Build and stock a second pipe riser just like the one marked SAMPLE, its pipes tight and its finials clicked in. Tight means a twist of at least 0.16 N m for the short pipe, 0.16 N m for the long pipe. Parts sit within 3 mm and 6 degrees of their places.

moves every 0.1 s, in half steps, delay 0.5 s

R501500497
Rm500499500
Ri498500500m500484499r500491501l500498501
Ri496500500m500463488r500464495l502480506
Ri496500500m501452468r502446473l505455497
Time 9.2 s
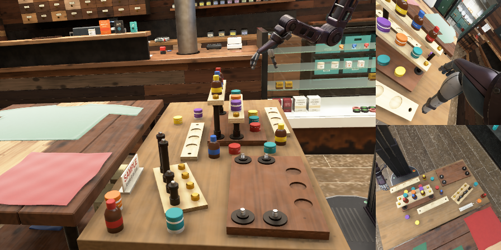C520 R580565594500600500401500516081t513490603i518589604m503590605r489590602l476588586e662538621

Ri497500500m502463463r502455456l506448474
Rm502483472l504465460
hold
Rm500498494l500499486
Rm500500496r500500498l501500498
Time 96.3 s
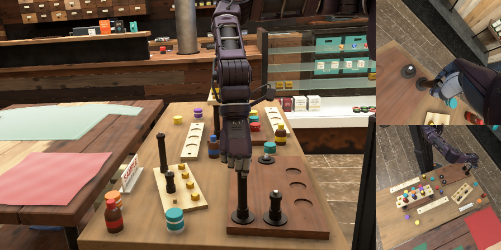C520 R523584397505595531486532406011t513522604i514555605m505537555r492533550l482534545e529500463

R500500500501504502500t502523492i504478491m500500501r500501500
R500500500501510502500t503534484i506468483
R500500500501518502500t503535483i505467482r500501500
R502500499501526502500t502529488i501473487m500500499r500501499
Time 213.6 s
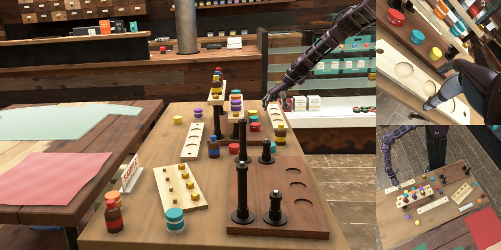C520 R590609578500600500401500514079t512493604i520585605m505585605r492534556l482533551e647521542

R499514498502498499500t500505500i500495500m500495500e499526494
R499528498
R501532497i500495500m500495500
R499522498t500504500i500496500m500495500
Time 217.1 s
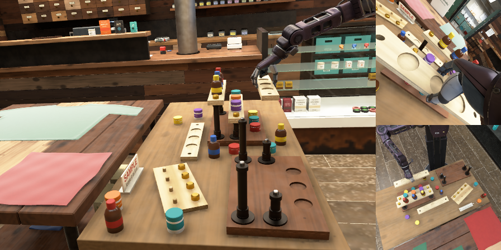C520 R567572538500600502401500514052t513507605i520571605m506571605r491535547l482535543e654508543

R468488388498502501500e405532484
R472490386e395518478
R474494386e384500468
R477496383e369460463
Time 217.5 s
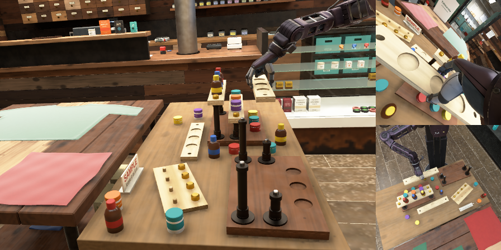C520 R560567519500600501401500514052t513507605i520571605m506571605r491535547l482535543e641514544

R481498382e359422451
R483502386e359406432
R486508386t504536491m498481496r500501500e368416408
R490512389e382432392
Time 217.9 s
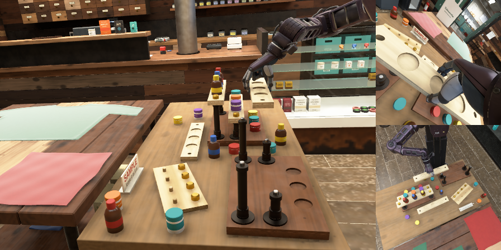C520 R552565493500600500401500515052t513507605i520571605m506571605r491535547l482535543e621521540

R494520388499502498500
R497530389e415472374
R499544395e428476368
R499558407e446494371
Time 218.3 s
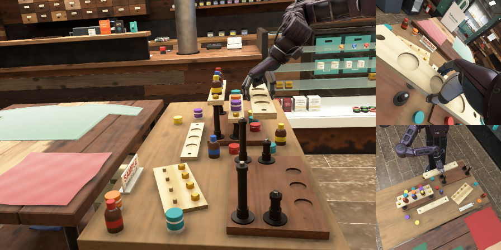C520 R548565469499600501401499515052t513507605i520571605m506571605r491535547l482535543e593509529

R500566427
R501572452t501537491e489580452
R503566475e503590486
R504556488e508572497
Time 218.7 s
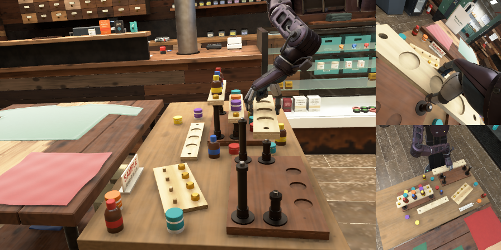C520 R546570447500600500401500516052t514507605i520571605m504571605r491536547l482535543e571499505

R504538495e507546500
hold
R502502499
Rt500537491
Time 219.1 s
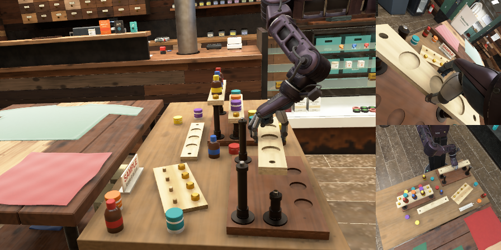C520 R546583431500600501401500516052t514507605i520571605m504571605r491536547l482535543e563505486

hold
hold
R500500500503498501500
R500502500506496501500
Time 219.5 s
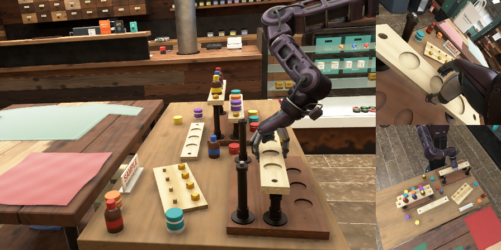C520 R546592430500600500401500516052t514507605i520571605m504571605r491536547l482535543e565515485

R500506500504496500500
R502508499e503512501
R502510499
R502510499
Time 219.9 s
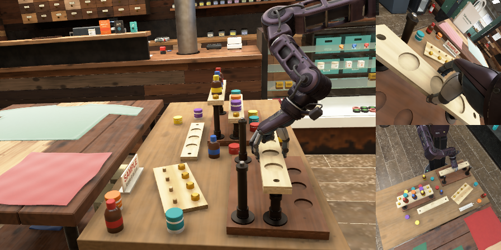C520 R546592430500600500401500516052t512507605i520571605m504571605r491536547l482535543e565515486

R502498499
hold
hold
hold
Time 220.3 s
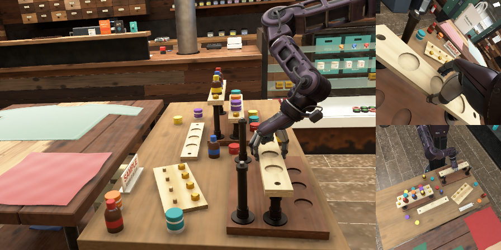C520 R546593430500600503401500513052t512507605i520571605m504571605r491536547l482535543e565516485

hold
hold
hold
R502502499
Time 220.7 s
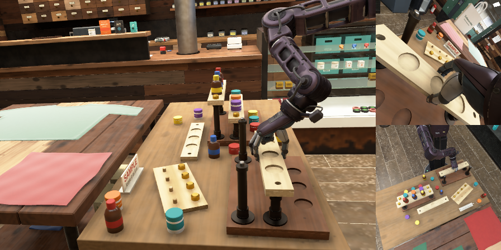C520 R546593430500600503401500514052t511507605i520571605m504571605r491536547l482535543e565517486

hold
R502504499t504537491m501481495
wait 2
R501502497
R501500497
hold
R503498498
hold
R502500496
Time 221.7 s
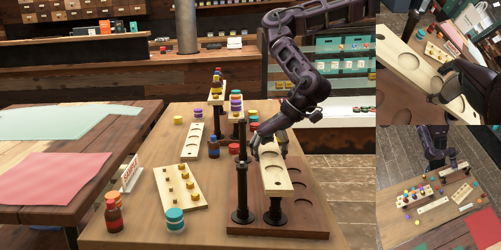C520 R546593430500600503401500514052t512507605i520571605m506571605r491536547l482535543e565517486

R500502496
R501504497
hold
R499504498
R499500498
R500498496
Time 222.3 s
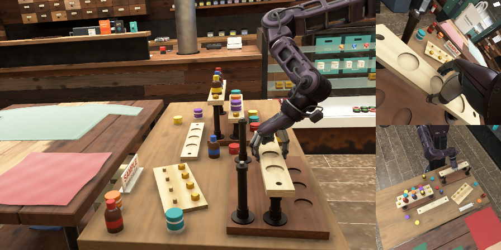C520 R546593430500600503401500514052t512507605i520571605m506571605r491536547l482535543e565517486

R501500497
R501502497t505537491i498482498
R502504499
hold
R502506499
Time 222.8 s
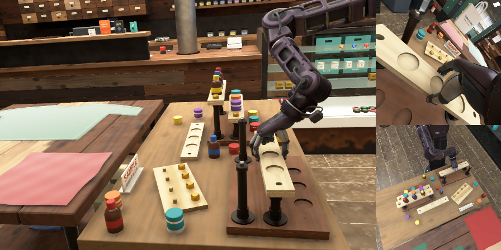C520 R546593430500600503401500514052t512506605i520571605m506571605r491536547l482535543e565517486

R499504498
R497502499
R500502500
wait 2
R500504500
R500506500
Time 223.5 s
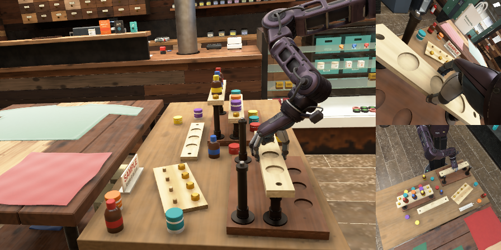C520 R546593430500600503401500513052t513506605i520571605m506571605r491536547l482535543e565517485

R498504501
R497502502
R498502501
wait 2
R500504500
R500506500
R499504503
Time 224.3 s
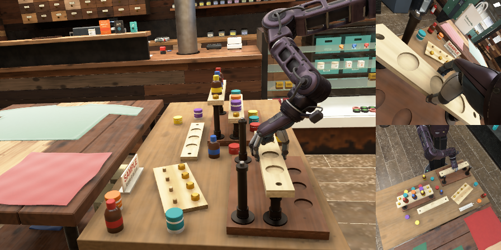C520 R546593430500600503401500513052t513506605i520571605m506571605r491536547l482535543e565517486

R499502506
hold
R500500504
R502498503
R502500503
R503498501
R504496495
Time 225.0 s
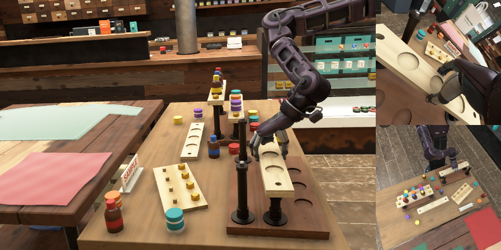C520 R546593430500600502401500513052t513506605i520571605m506571605r491536547l482535543e565517486

R503500493
R501504494
R501504497
R502504499
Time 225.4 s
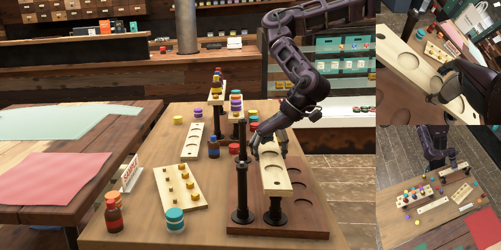C520 R546593431500600503401500513052t514506605i520571605m506571605r491536547l482535543e565517487

R502504499
R502504499
R502504499
R502504499t501537491m498482496
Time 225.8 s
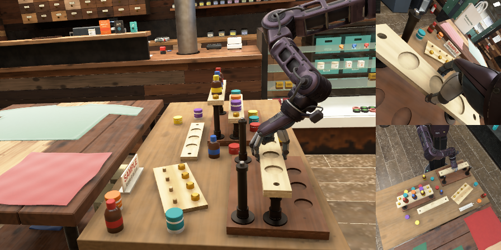C520 R547593430500600503401500513052t515506605i520571605m506571605r491536547l482535543e565518486

R502504499
R502506499
R500506500
R500506500
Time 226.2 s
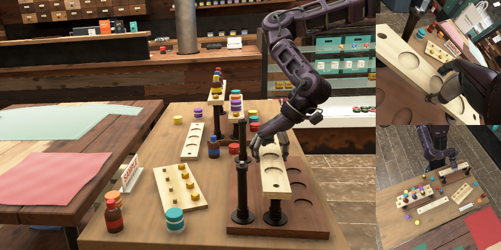C520 R547594430500600503401500514052t515506605i520571605m506571605r491536547l482535543e566519486

R500508500
hold
R501506502
R501504502
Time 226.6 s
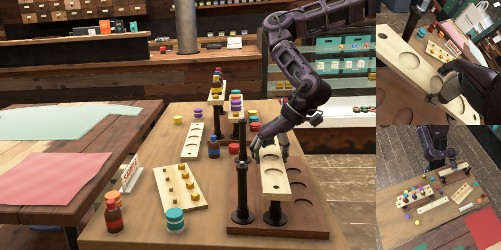C520 R547595430500600503401500513052t514506605i519571605m504571605r491536547l482535543e566519486

Rt501537491
hold
R500500500500500500500
hold
R500500500
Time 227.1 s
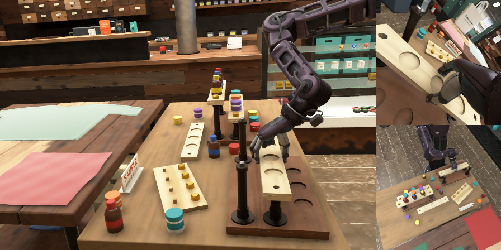C520 R547596430500600502401500513052t514507605i519571605m504571605r491536547l482535543e566520486

Rt500537491i500482498
hold
R500502500t499519498i500491500m500491499
Rt501500500i499500500m500499500
Rt500498500i499502500m500502500
Rt500496500i499504500m500504500
R502488499t500490499i500510500m500510500r500500501l500500501
R501466497t499489499i500511500m500512500r500500503l501497503e492466498
R488446496500496500500t499494500i501506500m501507500r500499503l500499503e488442500
R467432492500488500500t499500500m501502499r500498505l501499505e490432504
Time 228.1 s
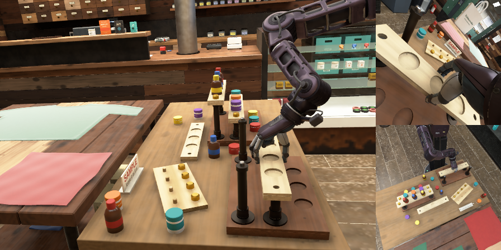C520 R547595430500600502401500513054t514505605i520572606m504572605r491536547l482535543e566520486

R443432491500480500500m501499500r500499503l500500504e496434512
R420440488500474500500i500499500m500499500r500500503e500440514
R404452486497470499500r500500502l500499502e502468511
R397462486497466499500l500500501e501484509
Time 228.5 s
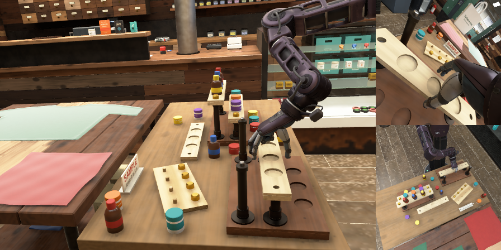C520 R546591430500600502401500513075t513495604i519583606m504582606r491536549l482534544e565517486

R393470486498464501500r500500501
R393472486498464501500r500500501
R399472485498466501500
R409476486498470501500
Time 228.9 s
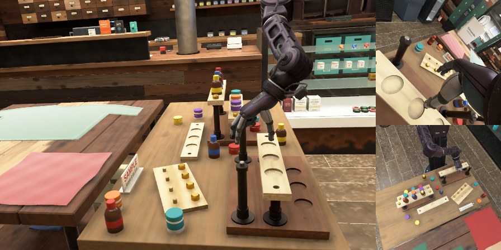C520 R533578428500600502400500498073t513497604i520582606m505582605r491535553l482533549e564504488

R427482489497476502500r500499501
R448488492497484502500
R469492496499490503500e503562498
R486496497e502556503
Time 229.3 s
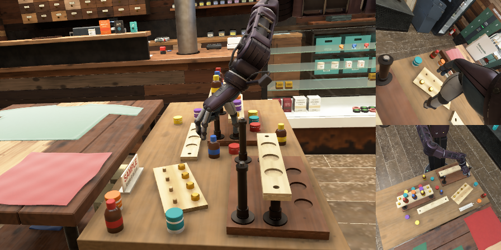C520 R514573426501600501403501476072t513497604i520581606m505582605r491534554l482533550e564500487

Re501526502
hold
R503500498500500500500
hold
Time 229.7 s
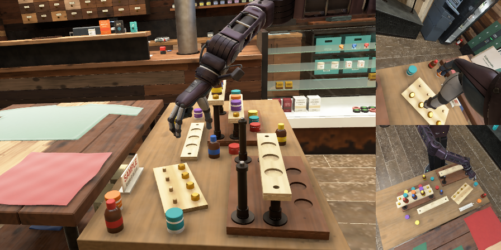C520 R497568423500600500409500459072t513497604i520581606m505582605r492534556l482533550e562502480

hold
hold
hold
R503500498
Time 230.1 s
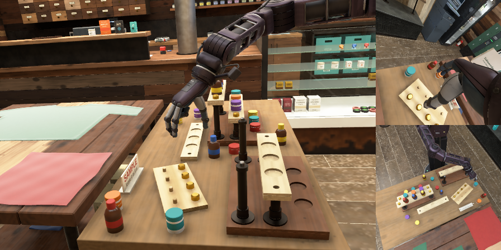C520 R496568423500600500409500458072t513497604i520581606m505582605r492533556l482533550e563509481

R504500500
R504500500
hold
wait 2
R501506497e499506498
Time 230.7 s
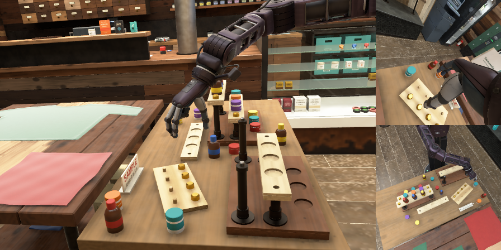C520 R496569423500600500409500458072t513497604i520581606m505582605r492533556l482533550e563509481

R502518499e499516498
R502530499e500530500
R502542499e500542500
R501554497e501552497
R501552497e501550497
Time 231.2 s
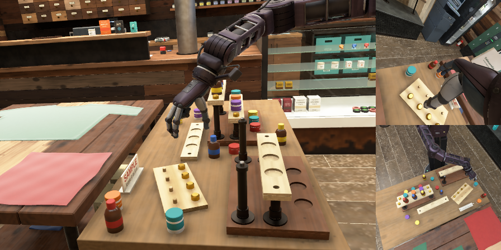C520 R496569424500600500409500458072t513497604i520581606m505582605r492533556l482533550e563509481

R503542498e500542500
R503536498e501538502
R502534499e500536500
R502534499e500536500
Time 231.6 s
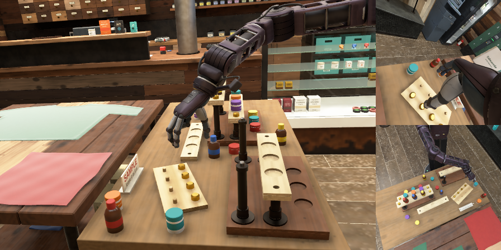C520 R496576424500600500409500458072t513497604i520581606m505582605r492533556l482533550e563515481

R502534499e500534500
R502534499e500534500
R502534499e500534500
R502532499e499532503
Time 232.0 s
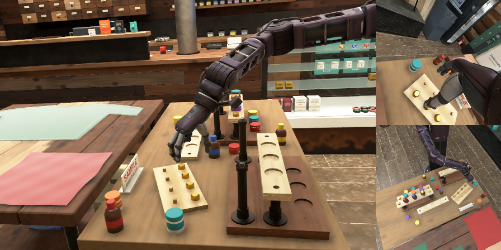C520 R496586423500600500409500458072t513497604i520581606m505582605r492533556l482533550e563524481

R502538499e500540500
R502536499e500538500
R502534499e500536500
R502532496e500534500
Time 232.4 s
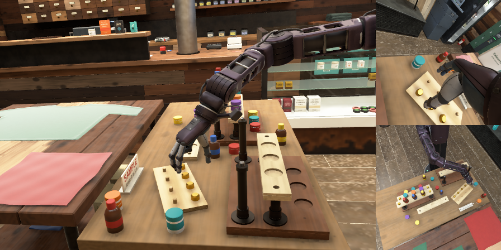C520 R496593424500600500409500458072t513497604i520581606m505582605r492533556l482533550e563532481

R503526498e499532503
R502512499
hold
hold
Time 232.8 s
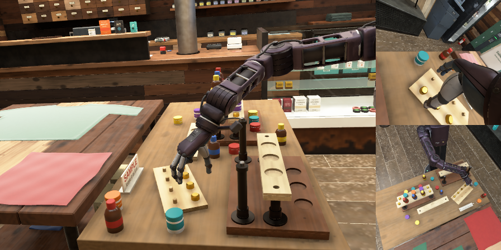C520 R496601424500600500409500458072t513497604i520581606m505582605r492533556l482533550e563539481

hold
hold
R502504499500496500500t500509500i500493500m500492500
R501508497500492500500t500513500i500490500m500488500e504518502
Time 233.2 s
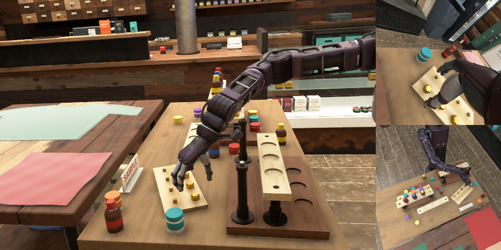C520 R496605424500600500409500458072t513497604i520581606m505582605r492533556l482533550e563545481

R499512498500488500500t500513500i500490500m500488500e503524501
R500514500502488499500t500505500i500492500m500495500e506524501
R502516499500492500500t500503500i500497500m500496500e501522497
R502516499t500501500i500501500m500499500e501520497
R502512499t500508499i500499499m500496499r500500499l501500500e502514499
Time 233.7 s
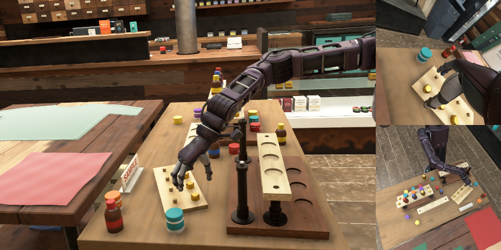C520 R496605424500600500410500457072t513497604i520581606m505582605r492533556l482533550e563545481

Rt500501500m500499500r500501500e503508501
Rt500508499i500495499m500495499r500500499
Rt500497500i500499500m500501500r500500501
hold
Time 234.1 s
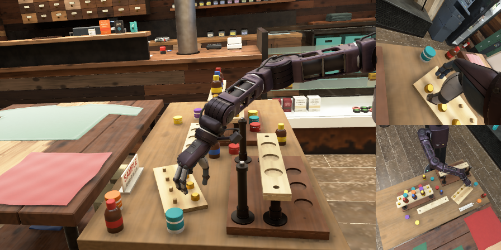C520 R496608423500600500413500450048t513509604i520569606m505570605r492533556l482533550e563550481

R502506499t500503501i500496501m500496501
R502516499503498501500t500504500m500496500e504522495
R502524499t500505500i500495500m500495500e506532494
R502522499t500504500i500494500m500495500e506528494
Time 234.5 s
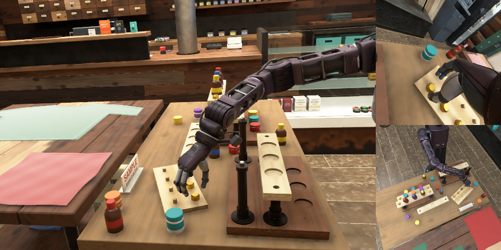C520 R496610423500600500413500450039t513515604i520567605m505566605r492534555l482533550e564552481

R502516499t500503500i500494499m500495500e504518495
Rt500503500i500494500m500495500
Rt500504500i500494500m500495500
Rm500495500
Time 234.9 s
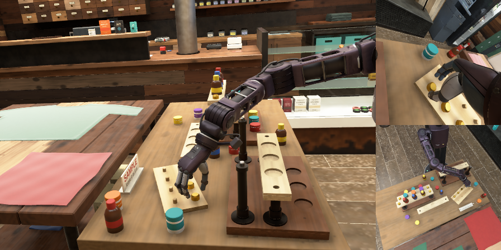C520 R496612424500600501414500449035t513516604i520563606m505563605r492534556l482533550e564554480

Rt500504500i500495500m500495500
Rt500504500i500494500m500495500
Rt500499500i500494500m501500500
Rt500501500i500499500m500499500
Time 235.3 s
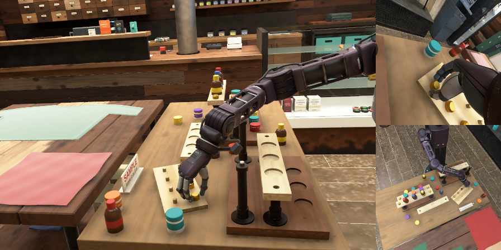C520 R496615424500600501414500449025t513519604i520557605m505558605r492534556l482533550e565558480

Rt500509498i499497498m500496498r500500499
Rt501515496i499495497m499493497r500500497l500500498
hold
R502496499i499494498m500493497
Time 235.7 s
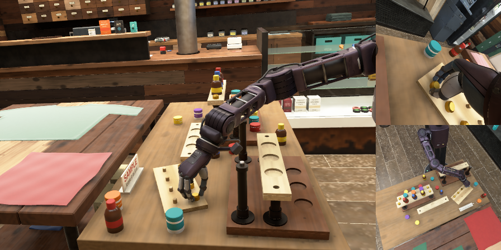C520 R496615424500600501414500449018t513522605i520552606m505554606r492534556l482533550e565558480

R502476499r500500498l501500498
R504452500r500500498
R510430501t501513496i499493498m500492497r500500498l501500498
R522416501500496500500
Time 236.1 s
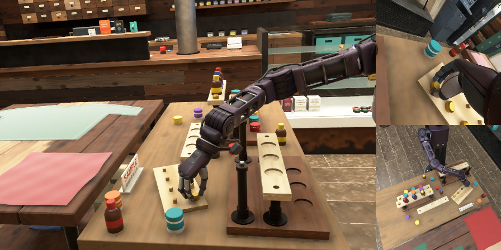C520 R496615424500600501414500449017t513523604i520551605m505553605r492534555l482533549e565558480

R539410502500492500500t501515496r500500498l500500498
R555408501500486500500t502517495i498492498m499491497r500500498
R572416498502482499500t502518494i498492497m499490496r500500498l500500498e511448552
R583426493501480497500r500501498e512452546
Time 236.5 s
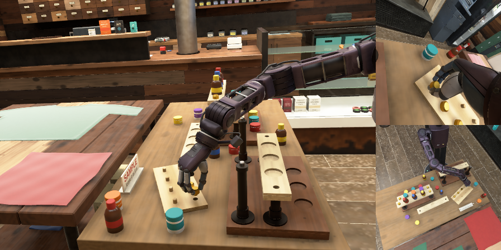C520 R497609424500600501414500449016t513523604i520551605m505553605r492533552l483533547e565556481

R590440482501478497500l500501499e512460538
R591448469499474498500
R590454451499472498500
R583460437501472497500i499491497r500501499l500501499
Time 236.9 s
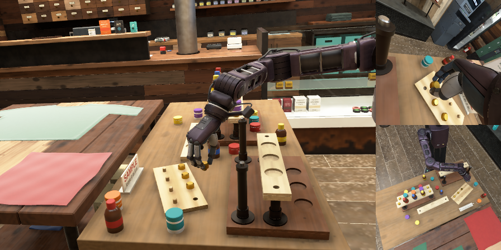C520 R505590424499600501418500443015t513524604i520550605m505553606r492533550l482533545e565547490

R575472420502470499500
R563486412500472500500
R545508413499476498500
R533530423499482498500t501517495r499501499
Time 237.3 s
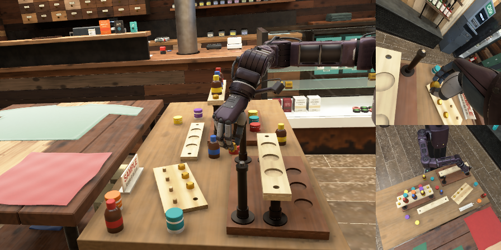C520 R523578420499600501428500431015t513524604i520550605m505553605r492534548l482534543e567538498

R520550445500488500500
R512562467500492500500
R505558485
R501544494e501520497
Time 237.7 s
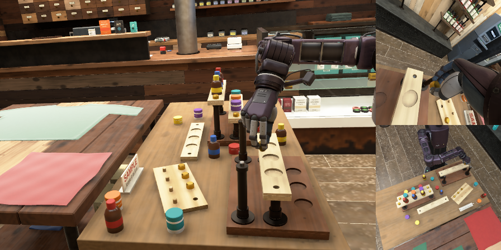C520 R538573404499600501443500418015t513524604i521550605m505553605r492535547l482535543e565535491

R502524499e501510497
Re501504502
hold
hold
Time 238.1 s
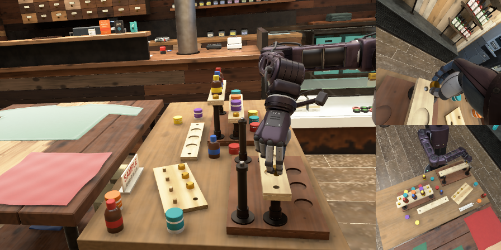C520 R541582395499600501450501414015t513524604i521550605m505552605r491536547l482535542e562541481

hold
hold
hold
R499498498
